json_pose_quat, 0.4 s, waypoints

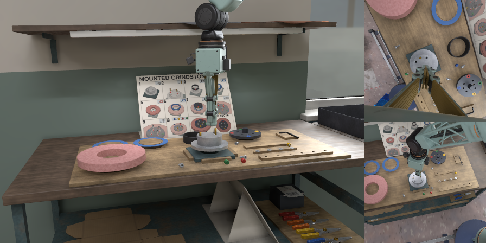R 586 502 138, 0 1 -100, 86 -51 0, 0. Base. Camera -508 852 381, 95 -21 -21, -23 -97 -3
{"arm": {"position": [0.586, 0.502, 0.138], "rotation": [0.003, -0.870, -0.493, -0.004], "gripper": 0.000}, "base": [0.000, 0.000, 0.000]}

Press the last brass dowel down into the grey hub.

{"arm": {"position": [0.589, 0.486, 0.129], "rotation": [0.000, -0.870, -0.492, -0.001]}}
